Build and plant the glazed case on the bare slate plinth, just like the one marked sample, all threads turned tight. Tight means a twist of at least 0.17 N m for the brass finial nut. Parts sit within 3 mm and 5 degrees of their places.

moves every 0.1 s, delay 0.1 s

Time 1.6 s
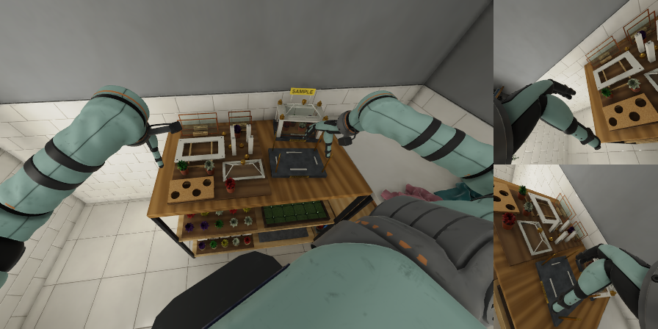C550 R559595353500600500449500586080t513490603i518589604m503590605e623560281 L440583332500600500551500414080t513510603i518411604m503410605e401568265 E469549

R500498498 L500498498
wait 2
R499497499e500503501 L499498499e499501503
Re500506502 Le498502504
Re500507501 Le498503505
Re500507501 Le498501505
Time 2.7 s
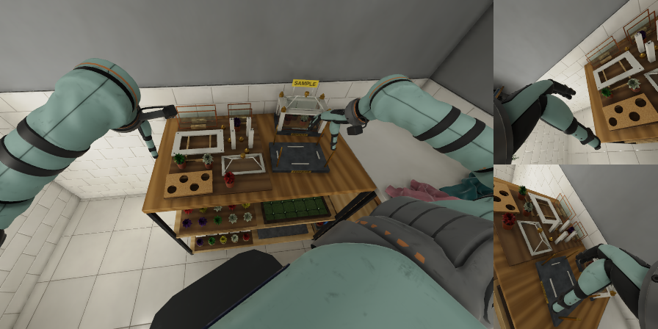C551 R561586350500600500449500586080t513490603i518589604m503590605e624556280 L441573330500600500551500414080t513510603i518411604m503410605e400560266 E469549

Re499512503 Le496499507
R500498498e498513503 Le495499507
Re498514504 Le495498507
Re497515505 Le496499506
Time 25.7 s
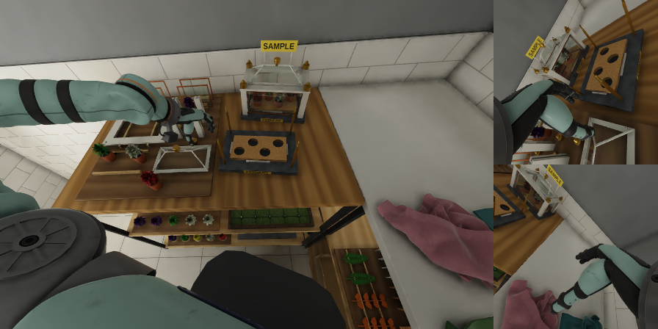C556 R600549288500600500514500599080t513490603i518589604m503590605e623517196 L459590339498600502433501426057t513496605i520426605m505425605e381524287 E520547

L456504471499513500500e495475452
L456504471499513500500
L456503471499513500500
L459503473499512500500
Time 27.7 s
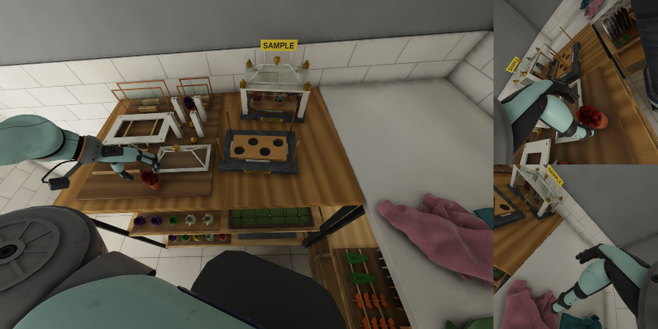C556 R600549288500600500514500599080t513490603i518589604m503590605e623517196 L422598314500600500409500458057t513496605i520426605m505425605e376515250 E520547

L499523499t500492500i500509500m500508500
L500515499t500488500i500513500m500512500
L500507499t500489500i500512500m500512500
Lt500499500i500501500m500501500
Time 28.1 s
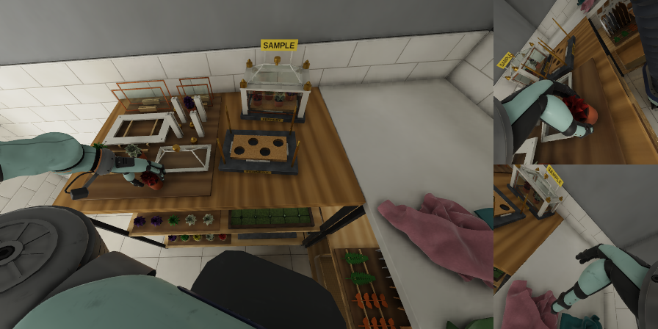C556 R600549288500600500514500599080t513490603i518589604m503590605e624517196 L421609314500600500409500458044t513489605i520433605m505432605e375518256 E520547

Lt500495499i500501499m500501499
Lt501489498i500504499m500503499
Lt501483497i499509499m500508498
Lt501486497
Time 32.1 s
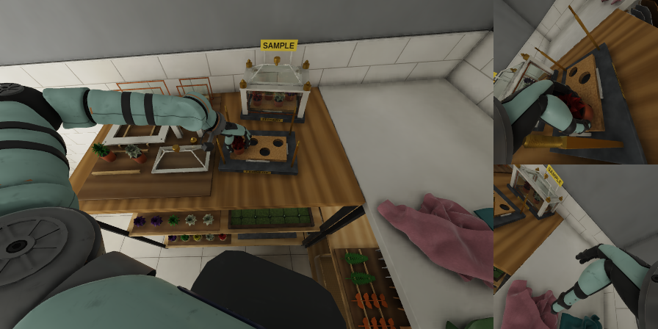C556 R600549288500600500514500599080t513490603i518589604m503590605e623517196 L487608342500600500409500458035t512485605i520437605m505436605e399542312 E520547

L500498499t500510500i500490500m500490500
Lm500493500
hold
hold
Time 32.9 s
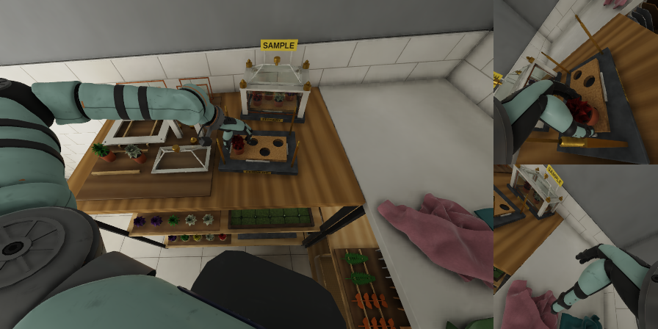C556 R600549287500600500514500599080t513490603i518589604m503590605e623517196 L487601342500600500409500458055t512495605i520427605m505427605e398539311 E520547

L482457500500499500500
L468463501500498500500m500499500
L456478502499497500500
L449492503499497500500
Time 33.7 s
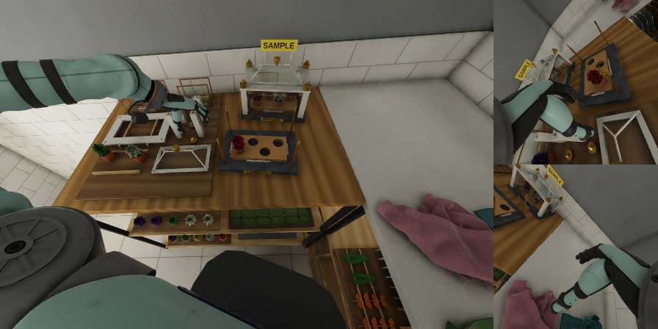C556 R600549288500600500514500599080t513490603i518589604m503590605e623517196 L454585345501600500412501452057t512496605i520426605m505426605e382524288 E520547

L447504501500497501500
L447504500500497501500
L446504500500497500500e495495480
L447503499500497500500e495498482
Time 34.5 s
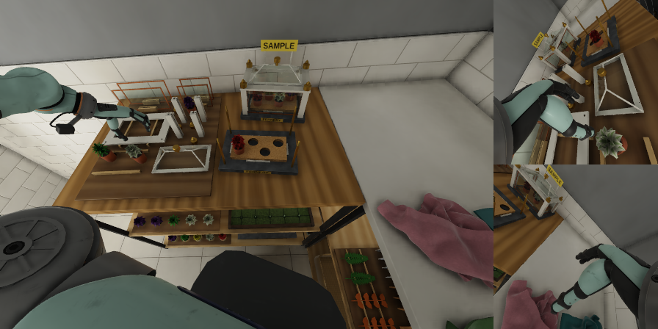C556 R600549288500600500514500599080t513490603i518589604m503590605e624517196 L406590346501600500418501443057t512496605i520426605m505426605e376518269 E520547

L447503495500496501500e494513492
L448503495500496500500e492520492
L451504495500497501500e493522495
L456504495500497501500e495521499
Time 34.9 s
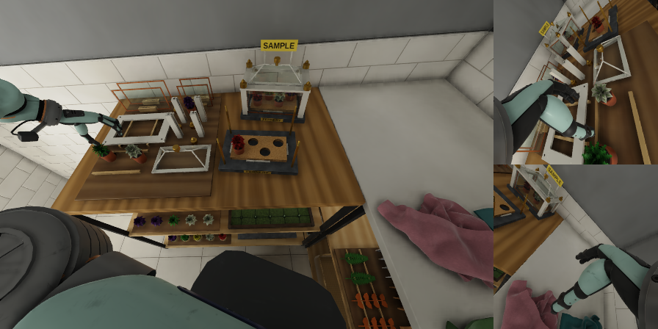C556 R600549288500600500514500599080t513490603i518589604m503590605e624517196 L380592344501600500421501438057t512496605i520426605m505426605e373525264 E520547

L466503496e497517502
L478501498500498501500e499510502
L489499499e500504501
Le500501501
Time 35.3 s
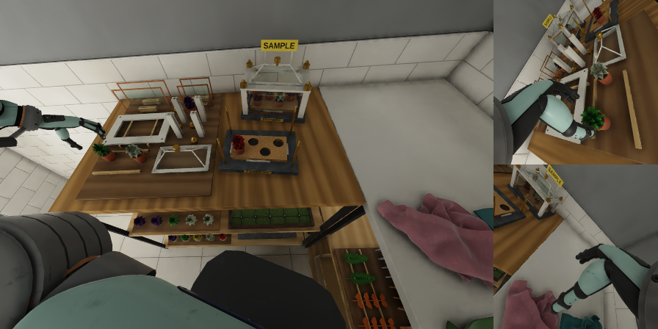C556 R600549288500600500514500599080t513490603i518589604m503590605e624517196 L369594343501600500423501436057t512496605i520426605m505426605e373530265 E520547

hold
hold
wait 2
L501497499
hold
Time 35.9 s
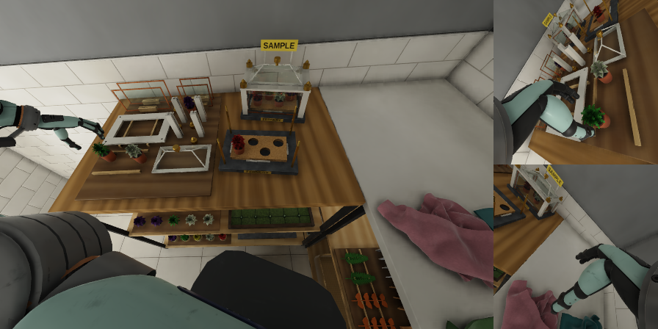C556 R600549288500600500514500599080t513490603i518589604m503590605e624517196 L369593343500600500423500436057t512496605i520426605m505426605e373530265 E520547

hold
hold
Le499505500
Le498512498
Le498515497
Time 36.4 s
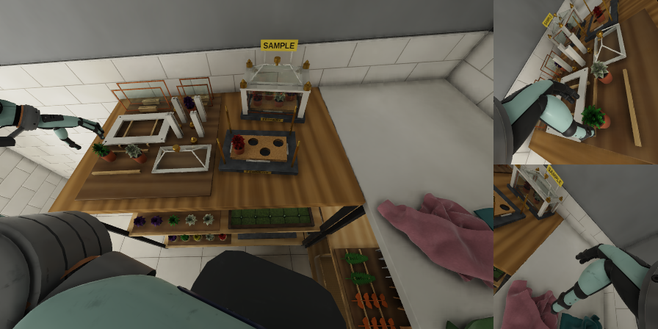C556 R600549288500600500514500599080t513490603i518589604m503590605e624517196 L369593343500600500423500436057t512496605i520426605m505426605e372531264 E520547

Le498517498
L500498499500500500500e499519497
L501501498e499518499
L501510499e500513502
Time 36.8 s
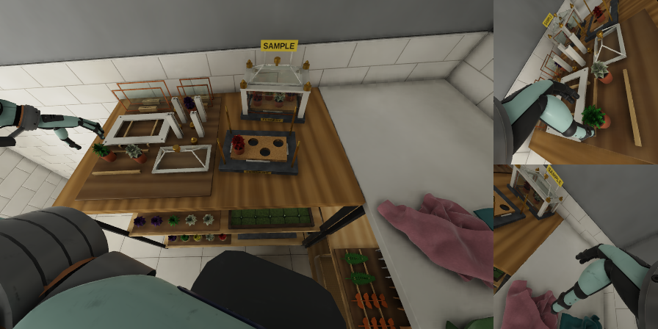C556 R601549288500600500514500599080t513490603i518589604m503590605e624517196 L369593343500600500423500436057t512496605i520426605m505426605e372539263 E520547

L500519499e500510504
L499520498e502521501
L500520498e505543500
L501521499t500495500i500505500m500505500e508543500
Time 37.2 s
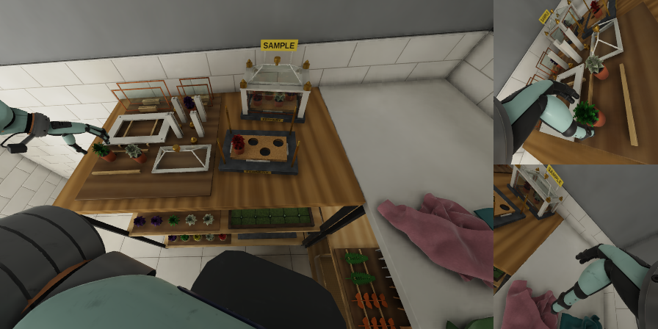C556 R600549288500600500514500599080t513490603i518589604m503590605e624517196 L369600343500600500423500436057t512496605i520426605m505426605e372546263 E520547

L501518499t500490500i500510500m500511500e508531503
L501512499t500489500i500512500m500512500e506519503
L501505499t500489500i500511500m500511500
Lt500497500i499502500m500501500
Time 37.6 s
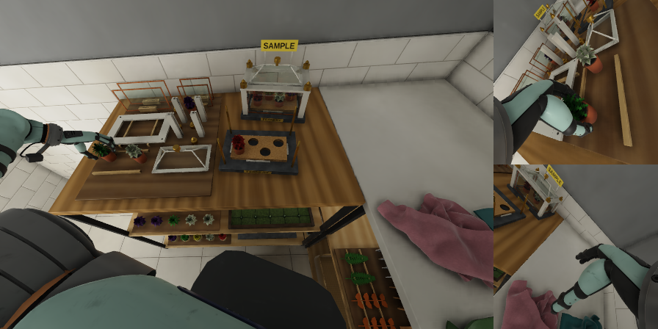C556 R601549288500600500514500599080t513490603i518589604m503590605e624517196 L369609343500600500423500436041t512488605i520434605m505434605e375561263 E520547

Lt501494499i499502499m500502499
Lt501488497i499504498m500504498
Lt501486497i499506499m500506498
Lt501485497i499509499m500509498
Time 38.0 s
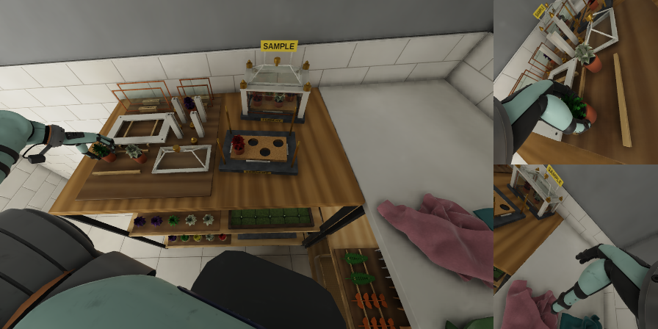C556 R600549288500600500514500599080t513490603i518589604m503590605e624517196 L369610343500600500423500436033t513483604i520438605m505437605e375561263 E520547

L500493499
L500484499i499510498m500509498e496488499
L501473499e492474499
L503461499i500508498e491463498
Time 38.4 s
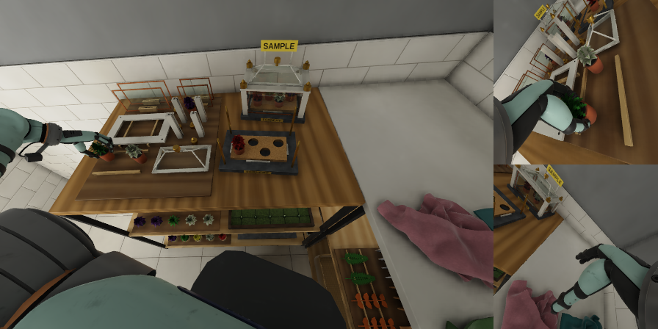C556 R600549288500600500514500599080t513490603i518589604m503590605e624517196 L369607343500600500423500436031t513483604i520439605m505438605e375559263 E520547

L510455499500498500500e493465493
L523457500500496500500
L534464501500495499500
L543476502500493499500
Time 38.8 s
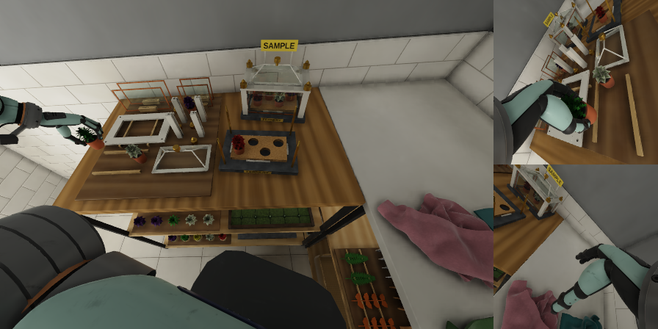C556 R600549288500600500514500599080t513490603i518589604m503590605e624517196 L374589343499600500425500434031t513483604i521439605m506439605e372545259 E520547

L549486503500492500500e499484495
L551492503500491500500e500476500
L552495502500491499500
L552495502500491499500
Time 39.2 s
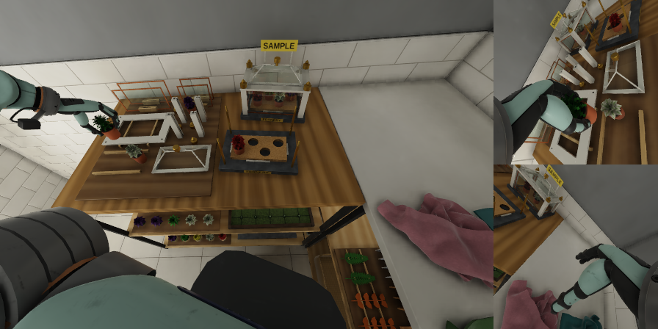C556 R600549288500600500514500599080t513490603i518589604m503590605e624517196 L395582345499600500434499425031t513483604i521439605m506439605e371537257 E520547

L552495503500491499500
L552495503501492499500
L552495502501492499500e505488523
L552495502500491499500e507487528
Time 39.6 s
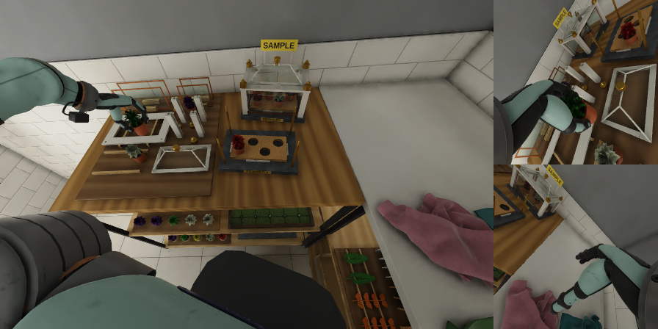C556 R600549288500600500514500599080t513490603i518589604m503590605e623517196 L418581346499600500445499417031t513483604i521440605m506439605e372530263 E520547

L552494503500491499500e511484534
L552495503501491499500
L551495503501491499500
L551495502500491499500
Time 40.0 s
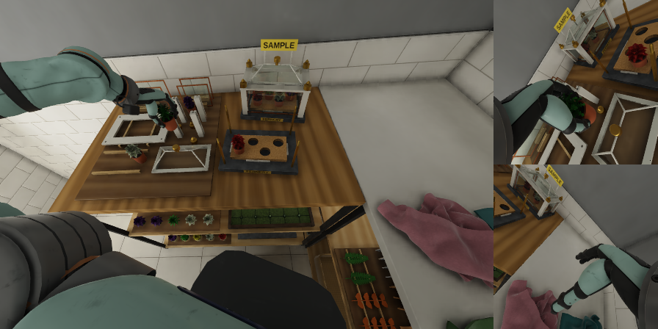C556 R600549288500600500514500599080t513490603i518589604m503590605e623517196 L441580348499600500457499410031t513483604i521440605m506439605e377523277 E520547

L551495502500491500500e532480545
L551494502501491500500
L551494502501491499500
L551495502500491499500
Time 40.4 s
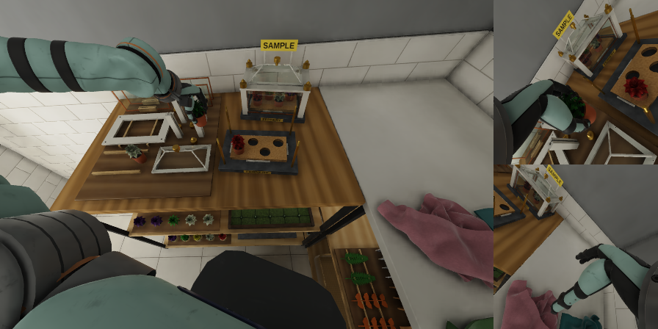C556 R600549288500600500514500599080t513490603i518589604m503590605e623517196 L464578349499600500469500405031t513483604i521440605m506439605e391515297 E520547

L551497503500491499500
L550501503500491499500e557487530
L546510502501492499500e556492525
L537524501501494500500
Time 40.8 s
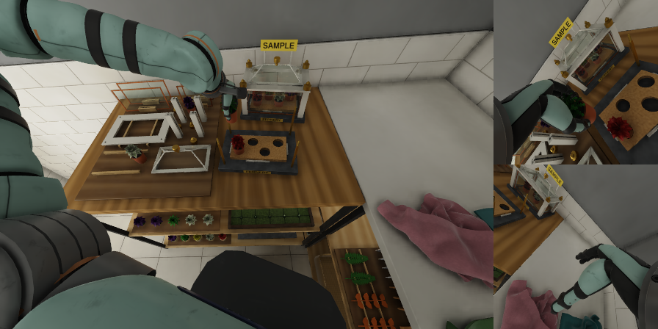C556 R600549287500600500514500599080t513490603i518589604m503590605e623517196 L487578351500600499483499401031t513483604i521440605m506439605e414508312 E520547

L525536501500496500500
L512541500500497499500
L502538499
L498528499
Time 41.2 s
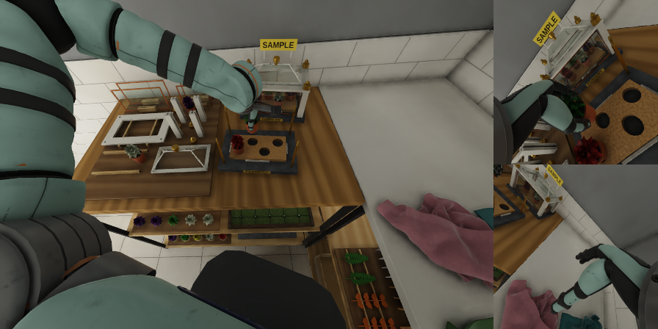C556 R600549287500600500514500599080t513490603i518589604m503590605e623517195 L499592351499600499490499400031t513483604i521440605m506439605e431513321 E520547

L498517500
L498506500
L498500499
hold
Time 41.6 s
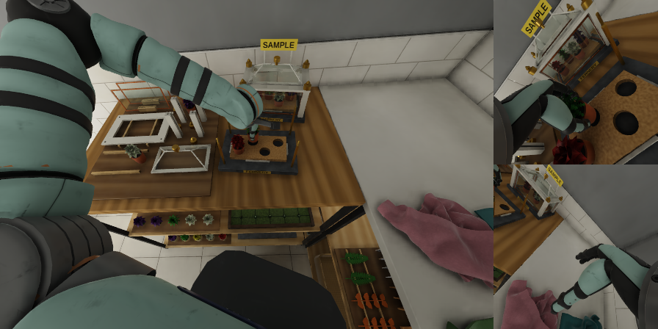C556 R600549287500600500514500599080t513490603i518589604m503590605e623517195 L499601351500600499491499400031t513483604i521440605m506439605e433518323 E520547

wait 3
L498499499
hold
L498499500
hold
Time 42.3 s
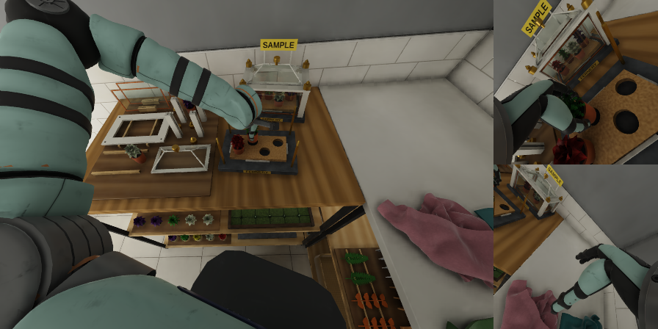C556 R600549287500600500514500599080t513490603i518589604m503590605e623517195 L499602351500600499490499400031t513483604i521440605m506439605e433518323 E520547

hold
L499503499
L500508499
L500509499
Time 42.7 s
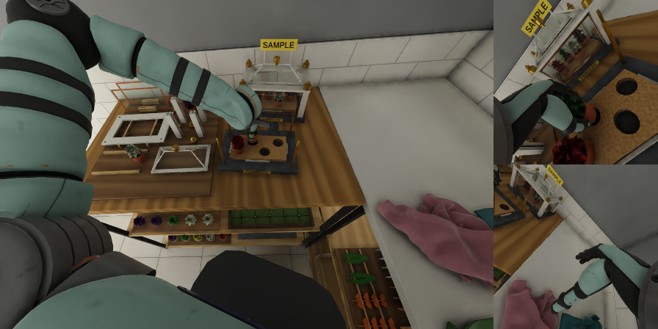C556 R600549287500600500514500599080t513490603i518589604m503590605e623517195 L499602352500600499490499400031t513483604i521440605m506439605e433519323 E520547

L499508499t500489498i499505500m500506499
L499507500t500496500i500502500m500502500
L499506500t500501500i500499500m500499500
Lt500501500
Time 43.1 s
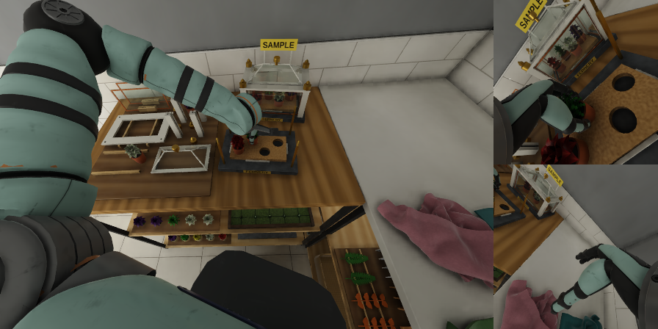C556 R600549287500600500514500599080t513490603i518589604m503590605e623517195 L499607352500600499490499400031t513483604i521439605m506439605e434522324 E520547

Lt500501500i500498500m500498500
L499499499t500502500i500497500m500497500
Lt500506500i500494500m500494500
Lt500510500i500490500m500490500
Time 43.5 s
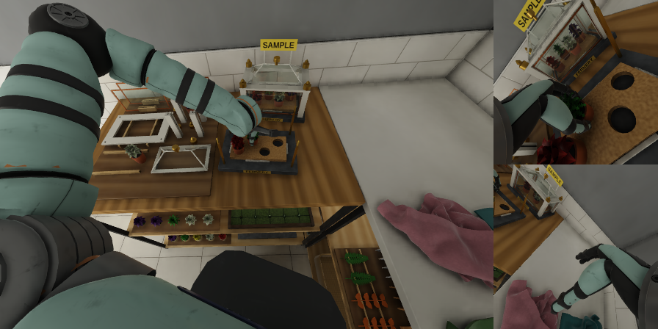C556 R600549287500600500514500599080t513490603i518589604m503590605e623517196 L499608352500600499490499400036t512485605i521437605m506437605e434522325 E520547

Li499491500
hold
hold
L499489499
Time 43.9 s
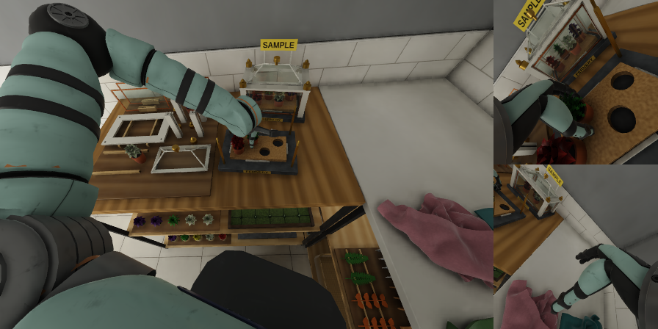C556 R600549287500600500514500599080t513490603i518589604m503590605e623517195 L499608352500600499490499400054t512494605i520428605m506427605e434522325 E520547

L499478499
L498467499e494479492
L494458499t500501500i500498500m500498500e489473488
L483457498500501500500
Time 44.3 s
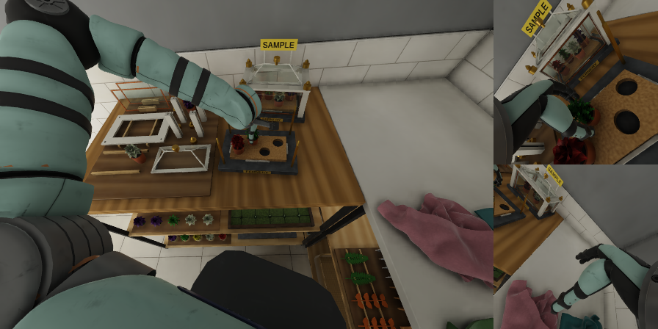C556 R600549287500600500514500599080t513490603i518589604m503590605e623517195 L499599351500600500490500400056t512495605i520427605m506427605e432517322 E520547

L471462497500502500500i500499500
L460476496500503500500
L452491496499504501500
L448500496499504501500
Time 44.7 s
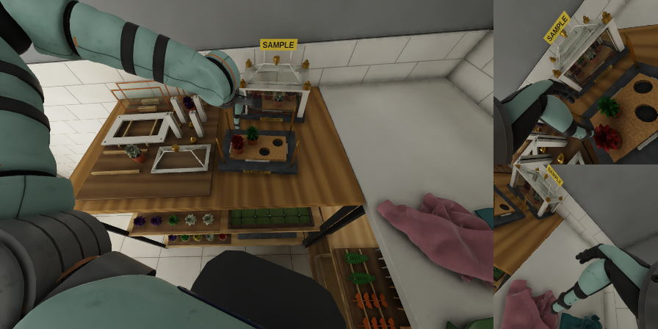C556 R600549287500600500514500599080t513490603i518589604m503590605e623517196 L485584350501600500487500401058t512496605i520426605m506425605e410510312 E520547

L448503495500503500500
L448504495500503500500
L449505495500504501500
L449505494500504501500
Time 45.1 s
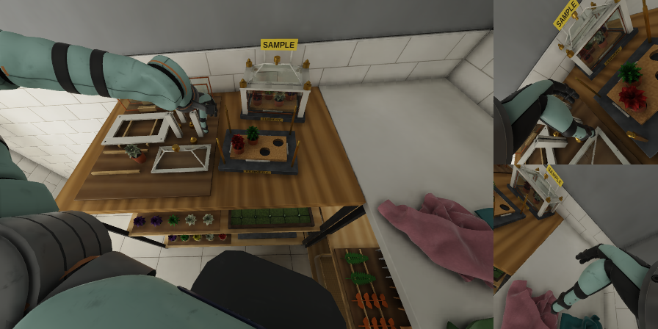C556 R600549287500600500514500599080t513490603i518589604m503590605e623517195 L465585349501600500482500402058t512496605i520426605m506425605e394515301 E520547

L449505493500503500500
L449505493500503500500
L450504493500504501500
L450504492500504501500
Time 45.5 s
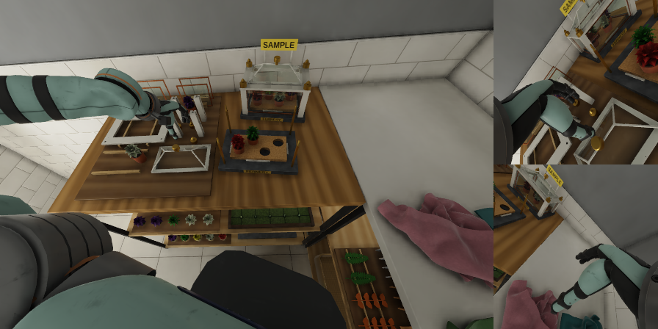C556 R600549287500600500514500599080t513490603i518589604m503590605e623517196 L442588347501600500476500403058t512496605i520426605m506425605e379523281 E520547

L450504492500503500500e486513458
L450504492500503500500e490515462
L451504491499504501500e493513466
L453504491499504501500e497508473
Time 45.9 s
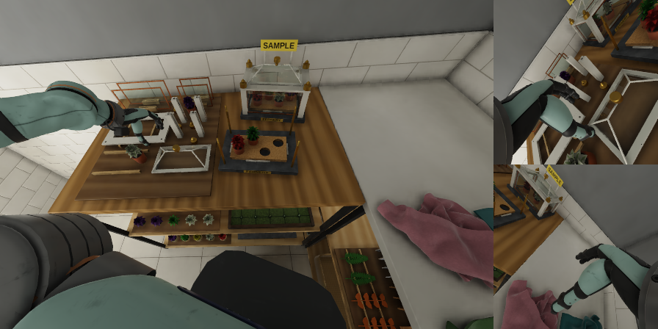C556 R600549288500600500514500599080t513490603i518589604m503590605e623517196 L420591344501600501471501404058t512496605i520426605m506425605e372529262 E520547

L458504492500503501500e500499481
L468502495500503501500
L479500496
L489500497
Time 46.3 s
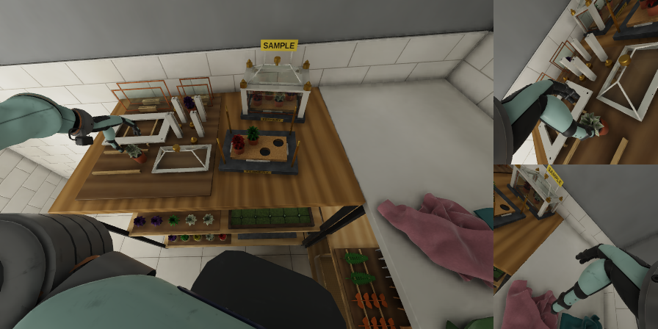C556 R600549288500600500514500599080t513490603i518589604m503590605e624517196 L402593341500600500466500406058t512496605i520426605m506425605e372530252 E520547

hold
hold
hold
hold
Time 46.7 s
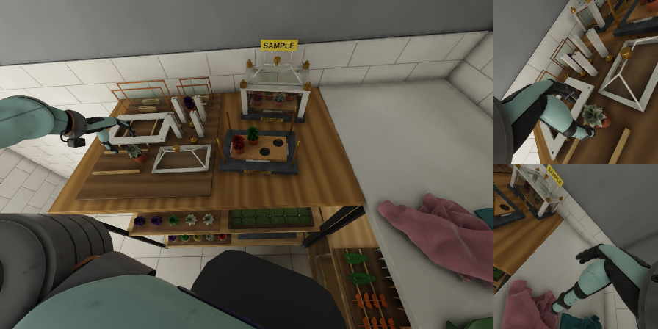C556 R600549288500600500514500599080t513490603i518589604m503590605e623517196 L399593340500600500465500406058t512496605i520426605m506425605e371531251 E520547

hold
L502498499
hold
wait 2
L500509499e500496504
